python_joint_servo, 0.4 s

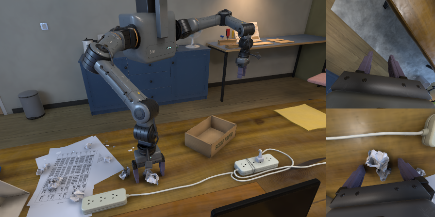R joints 89 52 -125 69 -56 12 -44, 516 -485 16, 0 0 -100, -42 -91 0, 94. L joints 122 73 -130 113 -78 5 -47, 400 433 178, 0 0 -100, 11 -99 0, 45. Torso joints 391. Base. Camera 1016 -847 624, -66 60 -45, 69 73 -4
right.servo_j([1.550, 0.902, -2.181, 1.202, -0.973, 0.201, -0.774])
right.gripper.move(0.094)
left.servo_j([2.132, 1.282, -2.274, 1.966, -1.362, 0.080, -0.825])
left.gripper.move(0.045)
torso.move(0.391)
base.move(0.000, 0.000, 0.000)

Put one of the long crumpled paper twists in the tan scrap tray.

right.gripper.move(0.041)
